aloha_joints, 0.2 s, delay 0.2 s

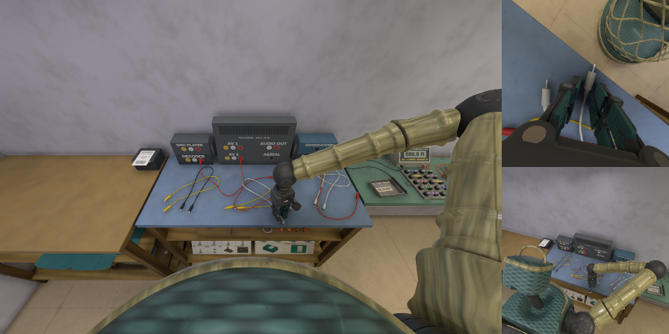R joints 109 40 51 132 -92 -63 -114, 492 -128 21, -9 -4 -100, -35 94 0, 26. Torso joints 583. Base. Head 0 46. Camera 130 -1 682, 70 0 -72, 0 -100 0
[1.894, 0.700, 0.885, 2.310, -1.607, -1.097, -1.991, 0.23, 0.583, 0.000, 0.000, 0.000, -0.003, 0.801]

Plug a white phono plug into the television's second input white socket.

[1.893, 0.701, 0.884, 2.309, -1.609, -1.096, -1.990, 0.00, 0.582, 0.000, 0.000, 0.000, -0.003, 0.801]
